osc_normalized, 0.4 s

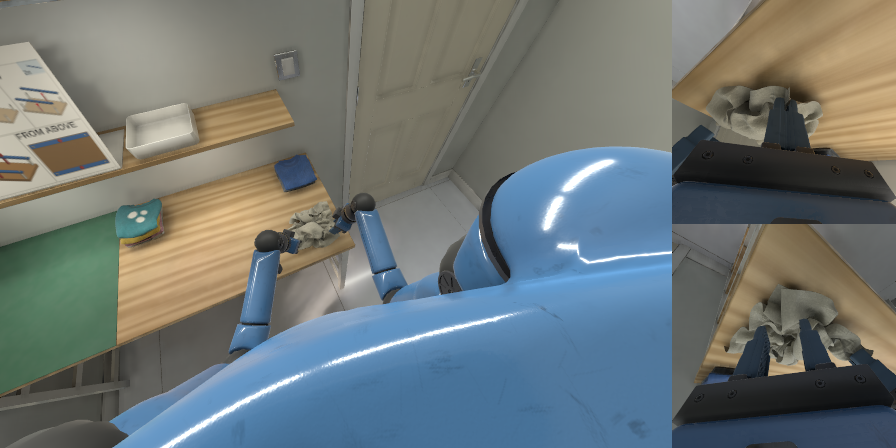R 489 -203 67, 30 30 -91, -71 70 0, 39. L 487 -30 62, 30 -31 -90, 70 71 -1, 3. Base. Camera 90 -27 856, 45 -20 -87, -41 -91 0

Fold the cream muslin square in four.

[0.000, 0.000, 0.000, 0.000, 0.000, 0.000, 0.18, -0.030, 0.288, 0.109, -0.033, -0.037, -0.076, 0.89, 0.000, 0.000, 0.000]
